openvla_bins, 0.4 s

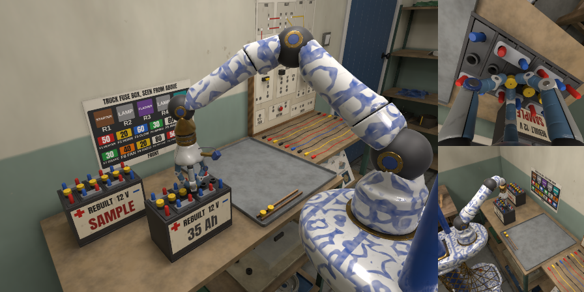R -81 122 853, 8 90 44, -77 33 -54, 17, tips 0 -17 145, 14 8 145, -14 8 146. Base. Camera 666, -4 -89 -45

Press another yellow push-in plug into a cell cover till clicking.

128 133 130 128 128 128 3 128 128 128 128 128 127 128 127 127 128 128 128
